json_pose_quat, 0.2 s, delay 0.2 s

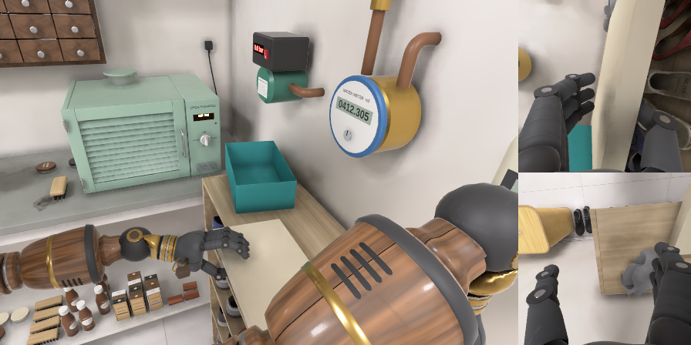R 699 -237 1114, 0 0 -100, 0 100 0, 126, tips 0 -75 145, 23 74 147, 0 74 147, -23 74 147. L 607 133 995, 91 -38 -15, -20 -11 -97, 34, tips 0 30 145, 23 -22 146, 0 -22 146, -23 -21 146. Camera 428 -353 1518, 35 79 -50, 92 -39 3
{"right": {"position": [0.699, -0.237, 1.114], "rotation": [0.000, 0.000, -1.000, 0.000], "gripper": 0.126, "thumb": [0.000, -0.075, 0.145], "index": [0.023, 0.074, 0.147], "middle": [0.000, 0.074, 0.147], "ring": [-0.023, 0.074, 0.147]}, "left": {"position": [0.607, 0.133, 0.995], "rotation": [0.313, -0.475, 0.590, -0.573], "gripper": 0.034, "thumb": [0.000, 0.030, 0.145], "index": [0.023, -0.022, 0.146], "middle": [0.000, -0.022, 0.146], "ring": [-0.023, -0.021, 0.146]}}

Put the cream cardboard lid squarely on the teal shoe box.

{"left": {"position": [0.611, 0.132, 1.014], "gripper": 0.028, "thumb": [0.000, 0.031, 0.145], "index": [0.023, -0.014, 0.146], "middle": [0.000, -0.015, 0.146], "ring": [-0.023, -0.013, 0.147]}}
